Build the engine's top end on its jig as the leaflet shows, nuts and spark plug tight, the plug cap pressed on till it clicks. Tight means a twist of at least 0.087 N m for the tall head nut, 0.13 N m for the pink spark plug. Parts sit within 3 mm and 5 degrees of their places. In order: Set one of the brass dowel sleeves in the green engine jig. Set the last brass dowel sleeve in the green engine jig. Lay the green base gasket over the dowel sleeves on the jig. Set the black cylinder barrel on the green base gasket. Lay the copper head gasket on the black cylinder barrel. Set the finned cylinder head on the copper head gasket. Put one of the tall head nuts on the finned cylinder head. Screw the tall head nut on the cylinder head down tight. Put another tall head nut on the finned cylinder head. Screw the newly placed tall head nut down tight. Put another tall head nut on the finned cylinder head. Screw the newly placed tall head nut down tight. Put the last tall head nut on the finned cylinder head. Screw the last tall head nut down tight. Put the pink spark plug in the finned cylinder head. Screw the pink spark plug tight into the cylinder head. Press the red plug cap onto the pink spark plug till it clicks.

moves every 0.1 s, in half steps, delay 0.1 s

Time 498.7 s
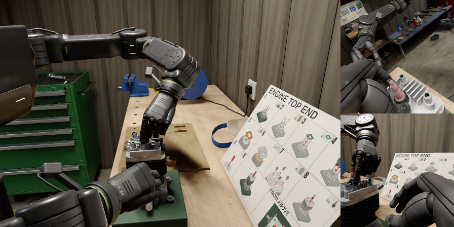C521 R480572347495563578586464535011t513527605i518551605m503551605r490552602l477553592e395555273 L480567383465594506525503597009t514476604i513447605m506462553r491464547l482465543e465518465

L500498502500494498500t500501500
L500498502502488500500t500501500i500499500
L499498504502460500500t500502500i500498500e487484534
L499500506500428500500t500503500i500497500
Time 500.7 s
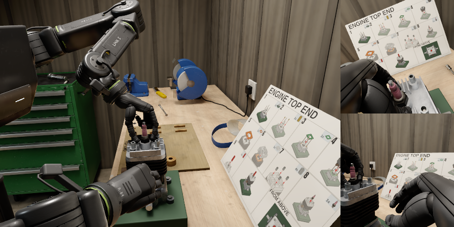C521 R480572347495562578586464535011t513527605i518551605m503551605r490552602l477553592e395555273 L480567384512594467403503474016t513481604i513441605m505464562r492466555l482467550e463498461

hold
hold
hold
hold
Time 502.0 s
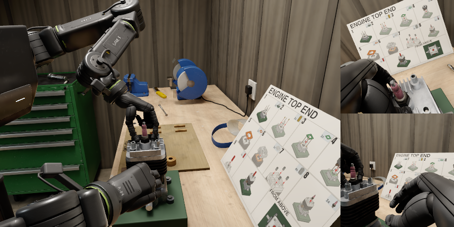C521 R480572347495563578586464535011t513527605i518551605m503551605r490552602l477553592e395555273 L480567384512594468404502472016t513481604i513441605m505464562r492466555l482467550e463495459

L496500499500460500500e497456432
L496500499500458500500e491450425
L496498501500470498500
hold
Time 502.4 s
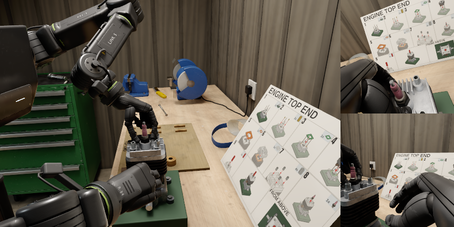C521 R480572347495562578586464535011t513527605i518551605m503551605r490552602l477553592e395555273 L480567384518594471412502452016t512481604i513441605m505464562r492466555l482467550e462488448

hold
hold
hold
L498500502500502500500t500496500i500505500e497490495
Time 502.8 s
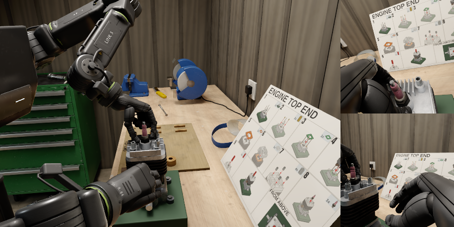C521 R480572347495563578586464535011t513527605i518551605m503551605r490552602l477553592e395555273 L480567384520594472414503448016t513481604i513441605m505464562r492466555l482467550e461487447

L498500502500504500500e495486495
L498500502500506500500t500496500i500506500e491480492
L499498504500506500500t500496500i500506500e491480496
L499500504500508500500i500501500e494486501
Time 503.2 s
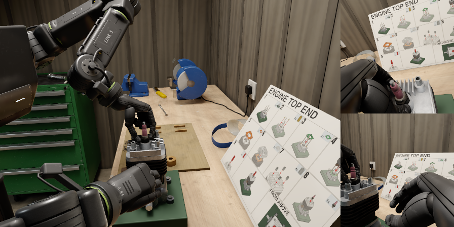C521 R480572347495562578586464535011t513527605i518551605m503551605r490552602l477553592e395555273 L480567384520594472413503450010t513477604i513445606m505463562r492466555l482467550e460484446

L499498504500514500500t499500500i501503499e496494511
L499500504500542500500t501483494i503519492m500500498r500500499l500500499
L501500504500574502500t504467484i507534481m500500497r499500497l500500498e498528602
L503498505500610502500t506458474i510541471l501500498e490554651
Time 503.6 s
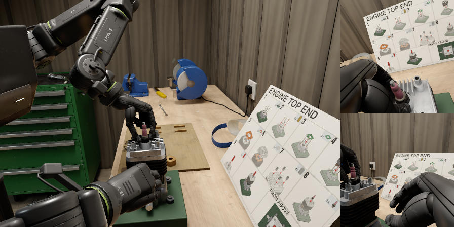C521 R480572347495562578586464535011t513527605i518551605m503551605r490552602l477553592e395555273 L480567384515594470407503462007t513475604i513448605m505463561r492466554l482467549e459484452

L505498505498626500500m500500497r500500498l501499498e480568659
L503496505498598498500t505460475r500500498l501499498
L502498502496556497500m500500497r500500498l500500498
Lr500500498l500500498
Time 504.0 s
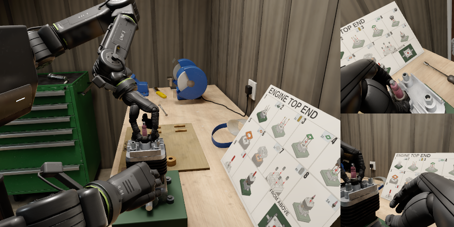C521 R480572348495563578586464535011t513527605i518551605m503551605r490552602l477553592e395555273 L480567384495594467403502523005t514473604i513447605m505463558r492466551l483466546e457492472

Le498508510
Lm500500498r500499498l500500498
hold
hold
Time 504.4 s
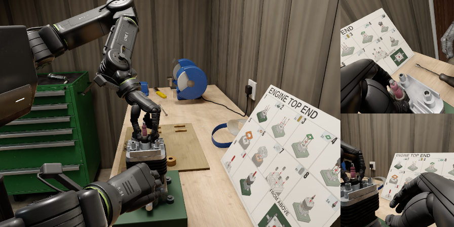C521 R480572347495563578586464535011t513527605i518551605m503551605r490552602l477553592e395555273 L480567384493594466404503527006t513473604i513447605m505463556r492465549l482467544e456493473

Lm500500498r500499498l500499499
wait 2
L500498502500508500500e500510510
L500498502500518500500e498520522
L502498502500524500500
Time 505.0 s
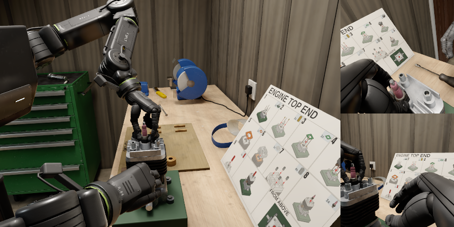C521 R480572347495562578586464535011t513527605i518551605m503551605r490552602l477553592e395555273 L480567384493594466404503529006t513473604i513447605m505463553r492464547l482466543e456495475

L502498502500526500500
L502498502500518500500
hold
hold
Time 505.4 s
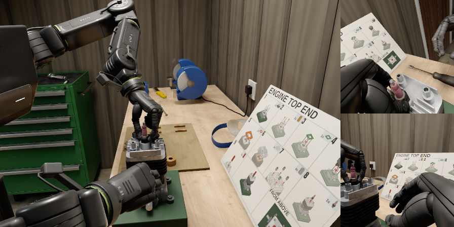C521 R480572347495563578586464535011t513527605i518551605m503551605r490552602l477553592e395555273 L480567384488594468409503541006t514473604i513447605m505463553r492464547l482466543e456495477

hold
hold
L500498502500510500500e499504506
L500498502500518500500e498510510
L502498502500524500500
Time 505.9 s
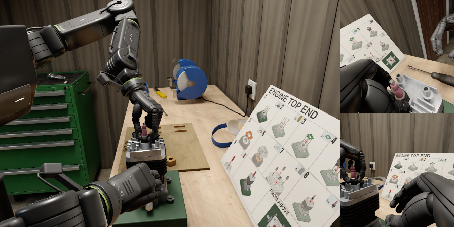C521 R480572347495563578586464535011t513527605i518551605m503551605r490552602l477553592e395555273 L480567384488594468410503544006t514473604i513447605m505463553r492464547l482466543e455496477

L502496502500524500500e496504507
L500496502500518500500
hold
hold
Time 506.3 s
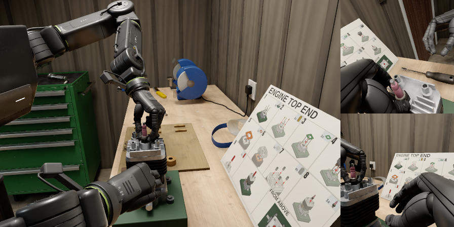C521 R480572347495563578586464535011t513527605i518551605m503551605r490552602l477553592e395555273 L480567384484594470416503554006t515473604i513447605m505463553r492464547l482466543e455497479

hold
hold
L500498502500510502500e500502500
L500498502500518502500e500504502
L500498500500526502500e502508502
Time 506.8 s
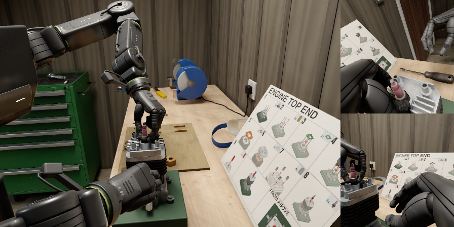C521 R480572347495563578586464535011t513527605i518551605m503551605r490552602l477553592e395555273 L480567384483594470418503557006t515473604i513447605m505463553r492464547l482466543e455497479

L500498500500526500500e502508502
L498498500500520500500t501461475m500499499l500499500
hold
hold
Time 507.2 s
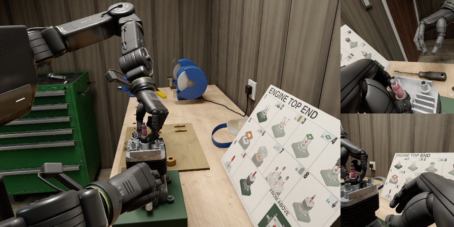C521 R480572348495563578586464535011t513527605i518551605m503551605r490552602l477553592e395555273 L481567384479594473426503567006t516474604i513448605m505462553r492464547l482465543e455498480

hold
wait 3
L496496501
hold
hold
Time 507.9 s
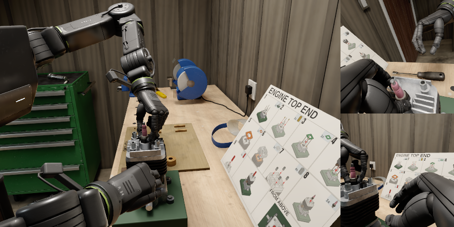C521 R480572347495563578586464535011t513527605i518551605m503551605r490552602l477553592e395555273 L480567384479594473426503568006t516473604i513447605m505462552r492464547l481465543e455498480

L496496499500510500500t500461476i509542471e502506502
L496496499500518500500e504516503
L496496499500518500500
hold
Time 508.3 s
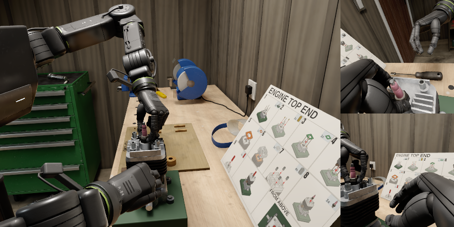C521 R480572348495563578586464535011t513527605i518551605m503551605r490552602l477553592e395555273 L480567384477594474431503572006t515473604i513447605m505462552r492464547l481465543e455500480

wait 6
L496494501
hold
hold
L496494499500512500500
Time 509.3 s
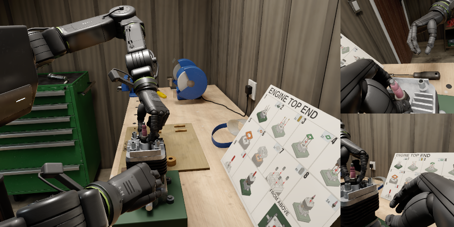C521 R480572347495563578586464535011t513527605i518551605m503551605r490552602l477553592e395555273 L480567384477594475432503573006t515473604i513447605m505462552r492464547l481465543e455500480

L496494499500520500500
L496494499500520500500t500462476i509543470
hold
hold
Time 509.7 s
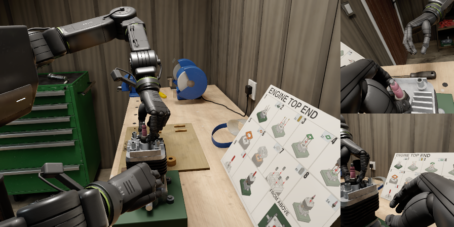C521 R480572348495563578586464535011t513527605i518551605m503551605r490552602l477553592e395555273 L480567384474594477439503579006t515473604i513447605m505462552r492464547l481465543e456501480

hold
hold
L496494499500510500500
L498494500500518500500
L498494500500518500500
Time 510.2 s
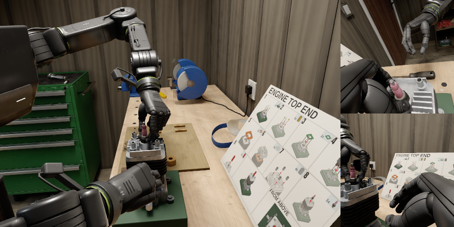C521 R480572348495563578586464535011t513527605i518551605m503551605r490552602l477553592e395555273 L480567384474594478441503581006t514473604i513447605m505462552r492464547l481465543e456503480

hold
L496494499500506500500
hold
Lt499461476
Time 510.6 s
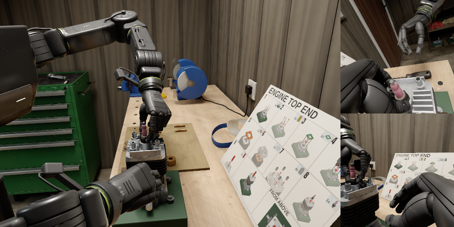C521 R480572348495563578586464535011t513527605i518551605m503551605r490552602l477553592e395555273 L480567384473594479446503584006t515473604i513447605m505462552r492464547l481465543e456504480

hold
hold
L498494500500512500500
L498494500500520500500
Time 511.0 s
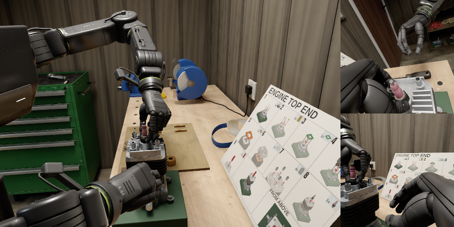C521 R480572348495563578586464535011t513527605i518551605m503551605r490552602l477553592e395555273 L480567384472594479446503584006t514473604i513446605m505462552r492464547l481465543e456505480

hold
hold
L496494499500506500500
hold
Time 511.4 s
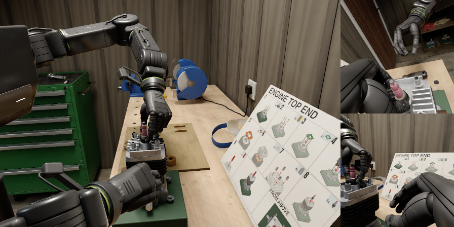C521 R480572348495563578586464535011t513527605i518551605m503551605r490552602l477553592e395555273 L480567384471594482453503588006t514473604i513446605m505462552r492464547l481465543e457507480

hold
hold
Lt500469484i507536480
Lt498489496i502514496
Lt499500500i500499500
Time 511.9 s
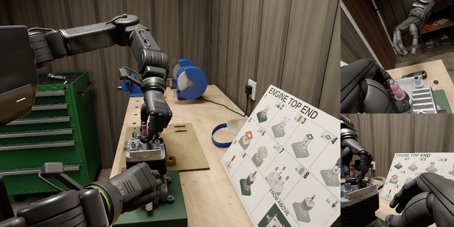C521 R480572348495563578587464535011t513527605i518551605m503551605r490552602l477553592e395555273 L480567384471594482454503589007t515474604i513447605m505462552r492464547l481465543e457507480

Lt499501500i500498500
L496496501i500498500
Lt500501499i500498499
Lt500506500i500495500m500500502r500501501l500500501
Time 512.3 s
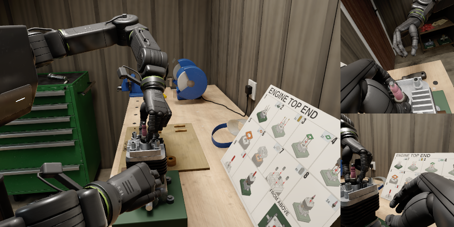C521 R480572347495563578586464535011t513527605i518551605m503551605r490552602l477553592e395555273 L480566384471594482454503589011t514476604i512443605m505462552r492464547l481465543e457507480

Lt499506500i500494500m500501505r500502503l500500502
Li500497500m500500505r500501505l500501503
Lt499501500i500501500m500500505l501502505
Lm500500505r500500502l501501503
